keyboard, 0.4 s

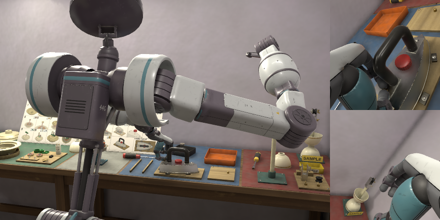R 562 193 1659, 28 93 25, 68 -38 63, 46, tips 22 25 153, 34 91 155, 9 91 154. L -3 615 1727, -1 100 0, -73 0 -68, 0, tips 24 -45 134, 28 -68 136, 9 -54 83. Base. Camera 677, 0 20 98, 100 0 0

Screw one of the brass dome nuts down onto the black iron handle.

R> x1 L> d2 f1 s3 middle 0 0 -2
